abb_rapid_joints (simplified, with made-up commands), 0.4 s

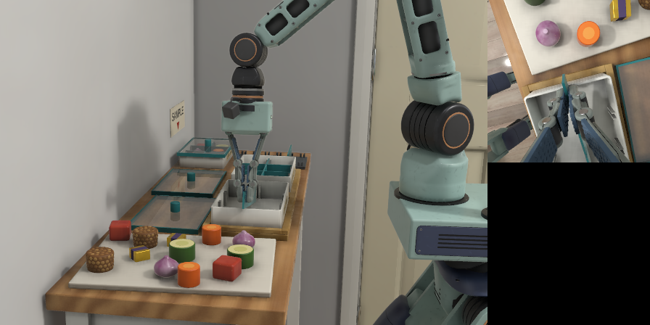R joints -31 11 -29 121 17 50 86, 411 68 90, 0 13 -99, 100 -7 -1, 3. Torso joints 324. Base. Camera 333 1314 459, 6 -97 -24, -100 -7 1
MoveAbsJ [-31.4,11.2,-29.3,121.1,17.0,49.9,85.5], v10, fine, tool0;
g_MoveTo 3.4;
Set_torso [324.4];
Set_base [0.0,0.0,0.0];

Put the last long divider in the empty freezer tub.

MoveAbsJ [-28.9,11.1,-29.1,121.8,21.1,50.1,80.5], v30, fine, tool0;
g_MoveTo 0.0;
